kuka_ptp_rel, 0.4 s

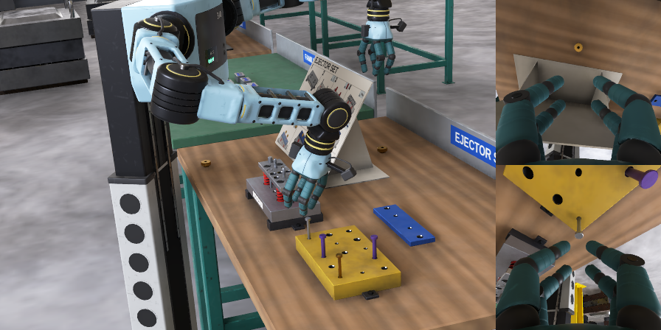R joints 73 64 -92 104 -85 87 -36, 375 -272 932, -33 9 -94, -25 -97 0, 19, tips 19 -17 131, 19 17 131, -19 17 131, -19 -17 131. L joints 99 70 -96 98 -82 94 -22, 459 358 1071, -7 -5 -100, 65 -76 0, 36, tips 19 26 131, 19 -26 131, -19 -26 131, -19 26 131. Torso joints 777. Base. Camera 702 -1615 1521, -29 90 -34, 96 28 -8

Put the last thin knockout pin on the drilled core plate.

R: PTP_REL {A1 -1.82, A2 -1.02, A3 -0.72, A4 -1.66, A5 -1.23, A6 -2.06, A7 -0.74}
R: GRIP(18.3)
L: PTP_REL {A1 0.01, A2 0.03, A3 0.00, A4 0.05, A5 0.00, A6 0.00, A7 0.01}
L: GRIP(35.5)
